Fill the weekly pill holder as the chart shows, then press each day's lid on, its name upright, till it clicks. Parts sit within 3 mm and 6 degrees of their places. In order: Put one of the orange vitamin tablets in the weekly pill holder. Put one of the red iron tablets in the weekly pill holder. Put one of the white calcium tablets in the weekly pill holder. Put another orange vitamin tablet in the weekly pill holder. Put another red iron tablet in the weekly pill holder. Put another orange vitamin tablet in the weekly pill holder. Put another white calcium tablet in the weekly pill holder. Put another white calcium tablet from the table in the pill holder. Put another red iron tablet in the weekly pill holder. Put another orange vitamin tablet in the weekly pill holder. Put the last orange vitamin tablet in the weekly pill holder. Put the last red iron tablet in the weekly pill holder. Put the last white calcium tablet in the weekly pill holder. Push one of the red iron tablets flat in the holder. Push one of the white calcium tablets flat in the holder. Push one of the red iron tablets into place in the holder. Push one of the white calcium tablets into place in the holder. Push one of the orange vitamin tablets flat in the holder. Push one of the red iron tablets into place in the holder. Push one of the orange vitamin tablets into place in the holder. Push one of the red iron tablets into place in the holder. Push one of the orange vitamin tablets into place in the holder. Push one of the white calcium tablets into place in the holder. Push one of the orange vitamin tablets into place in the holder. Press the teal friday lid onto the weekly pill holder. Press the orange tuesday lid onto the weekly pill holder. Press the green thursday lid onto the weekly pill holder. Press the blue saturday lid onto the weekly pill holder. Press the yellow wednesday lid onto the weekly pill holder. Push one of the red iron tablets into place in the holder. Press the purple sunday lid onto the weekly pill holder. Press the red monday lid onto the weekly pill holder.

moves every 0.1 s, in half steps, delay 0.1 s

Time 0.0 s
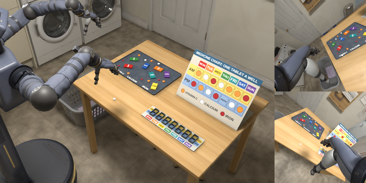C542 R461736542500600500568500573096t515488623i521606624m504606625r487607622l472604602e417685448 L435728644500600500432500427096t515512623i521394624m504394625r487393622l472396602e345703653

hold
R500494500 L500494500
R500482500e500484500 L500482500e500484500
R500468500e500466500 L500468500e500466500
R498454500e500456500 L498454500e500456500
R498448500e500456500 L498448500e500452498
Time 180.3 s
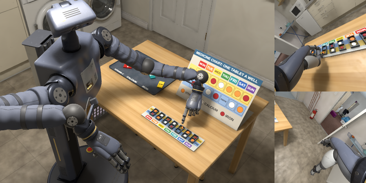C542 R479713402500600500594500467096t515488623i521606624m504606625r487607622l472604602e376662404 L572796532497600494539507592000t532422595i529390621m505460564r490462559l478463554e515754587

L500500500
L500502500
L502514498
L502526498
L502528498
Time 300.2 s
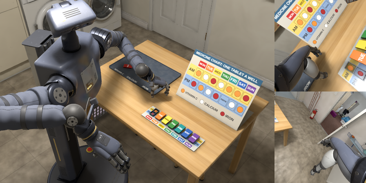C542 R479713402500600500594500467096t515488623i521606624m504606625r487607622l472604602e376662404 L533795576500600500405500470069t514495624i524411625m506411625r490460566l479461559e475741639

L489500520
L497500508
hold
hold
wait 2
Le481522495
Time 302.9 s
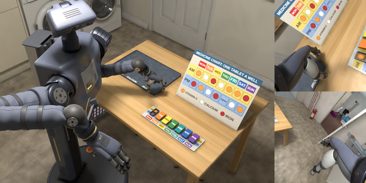C542 R479713402500600500594500467096t515488623i521606624m504606625r487607622l472604602e376662404 L528795587500600500403500477069t514495624i524411625m506411625r490460566l479461559e431772602

L455502600500518500500
L451504601500518500500
L449504601500518500500e434418544
L449502603500518500500e445442513
L447502601500518500500e456472487
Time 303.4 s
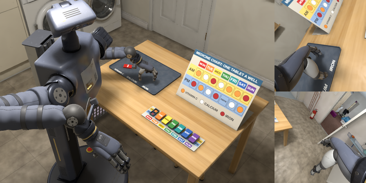C542 R479713402500600500594500467096t515488623i521606624m504606625r487607622l472604602e376662404 L516796614500600500400500493069t514495624i524411625m506411625r490460566l479461559e412751618

L443504598500518500500e468494474
L440504596500520500500e483510471
L438504595500520500500e496520473
L438504593500520500500e507520483
L437506589500518500500e508510499
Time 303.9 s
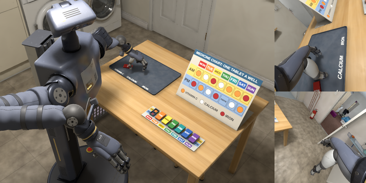C542 R479713402500600500594500467096t515488623i521606624m504606625r487607622l472604602e376662404 L500797641500600500401500511069t514495624i524411625m506411625r490460566l479461559e405750613

L442504580502516500500e513508506
L456502558502514500500e513504510
L474502534
L487502516502504502500
hold
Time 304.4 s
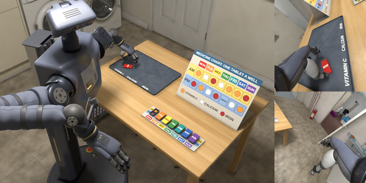C542 R479713402500600500594500467096t515488623i521606624m504606625r487607622l472604602e376662404 L487797659501600500403501523069t514495624i524411625m506411625r490460566l479461559e407752613

hold
hold
hold
L500518498
L498534498
L498536500
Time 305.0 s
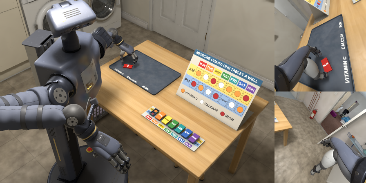C542 R479713402500600500594500467096t515488623i521606624m504606625r487607622l472604602e376662404 L487799659500600500403500524069t514495624i524411625m506411625r490460566l479461559e408751614

L500530500
L500520500
L500510500
L500504500
hold
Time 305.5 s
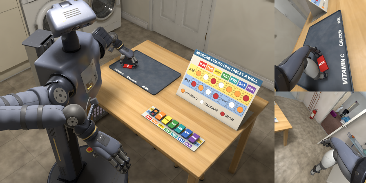C542 R479713402500600500594500467096t515488623i521606624m504606625r487607622l472604602e376662404 L486806659500600500403500524069t514495624i524411625m506411625r490460566l479461559e409754612

L500502500t501495500i500504500m500504500
Li500505500m500505500
Lt500495500
Lt500495500i500505500m500505500
Lt500495500i500505500m500505500
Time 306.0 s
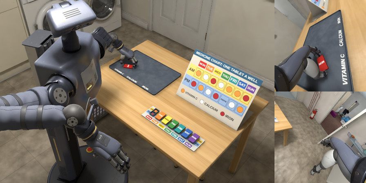C542 R479713402500600500594500467096t515488623i521606624m504606625r487607622l472604602e376662404 L486806659500600500403500524059t515490624i524415625m506416625r490460566l479461559e409754612

Li499505500
Lt500501500i499501500m500499500
Lt501491500i499504500m500504500r500500499l500500499
Lt501480498i499509500m500509499r500500497l500500497
Lt502472495i499513498m500513497l501500497
Lr500500497
Lt501473495i499515498m500514497r500500497l501499498
Ll500500498
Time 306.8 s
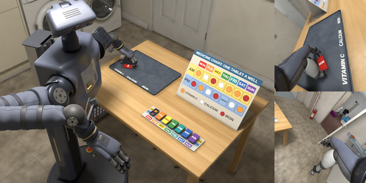C542 R479713402500600500594500467096t515488623i521606624m504606625r487607622l472604602e376662404 L486806659500600500403500524054t515487624i524418625m506418625r491460563l479460557e409754612

Li499514499r500500497l500500498
Lr500500497l500500498
L500500500
L500494500r500499497l500499498
L502486498
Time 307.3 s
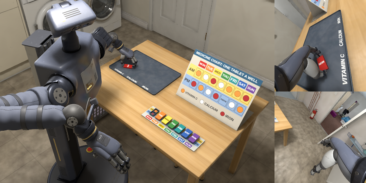C542 R479713402500600500594500467096t515488623i521606624m504606625r487607622l472604602e376662404 L486806659500600500403500524054t515487624i524418625m506419625r491460559l479460553e409754612

L513474494500506500500
L528468488500514500500t502473495r499499499l500499499
L557466475500526500500
L581468461498538500500
L598474447498548500500r500499499l500500499
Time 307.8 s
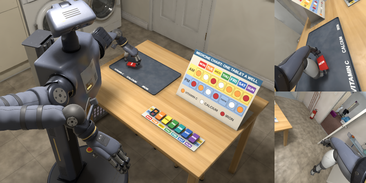C542 R479713402500600500594500467096t515488623i521606624m504606625r487607622l472604602e376662404 L495798655500600500407500538054t515487624i524418625m506419625r490459557l478458552e411752617

L603482438500552500500
L603490430500554500500
L595496424500554500500
L587500417500554500500
L580500410500554498500
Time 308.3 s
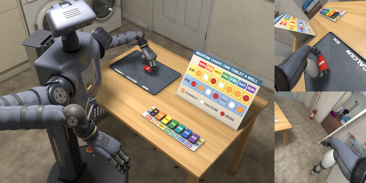C542 R479713402500600500594500467096t515488623i521606624m504606625r487607622l472604602e376662404 L522795636500600500437499577054t515487624i524418625m506419625r490458556l478458551e433751631

L571498402498552500500
L560498394498552500500
L545500388500552498500
L532500382498554498500
L518498379498554500500
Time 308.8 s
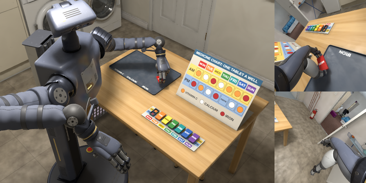C542 R479713402500600500594500467096t515488623i521606624m504606625r487607622l472604602e376662404 L538795608500600501482499598054t515487624i524418625m506419625r490458556l478458551e457749636

L504498377498552500500
L492500377498552500500
L482500377498554500500
L471504378498554500500
L463508380498554500500e550536443
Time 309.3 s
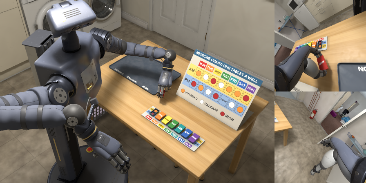C542 R479713402500600500594500467096t515488623i521606624m504606625r487607622l472604602e376662404 L537795576500600501532499595054t515487624i524418625m506419625r490458556l478458551e477751632

L458510388498552500500
L456510396498548500500
L464510421498536500500
L474508451500524502500
L487506478500512502500
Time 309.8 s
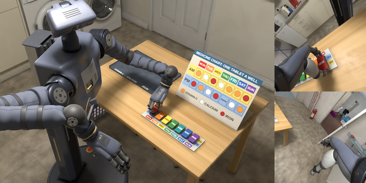C542 R479713402500600500594500467096t515488623i521606624m504606625r487607622l472604602e376662404 L527798549500600500568500573054t515487624i524418625m506419625r490458556l478458551e488759617

hold
L500500500
hold
hold
hold
L502510502
